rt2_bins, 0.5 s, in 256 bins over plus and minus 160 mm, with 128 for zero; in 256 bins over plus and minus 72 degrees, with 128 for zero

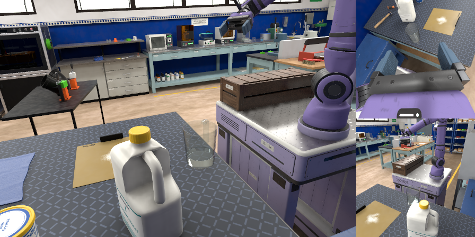R -20 -371 1372, 49 -75 -45, -85 -52 -5, 94. Camera 912 -934 1425, -88 28 -38, 33 94 -5

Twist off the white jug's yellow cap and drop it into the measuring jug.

0 149 105 122 130 133 128 0
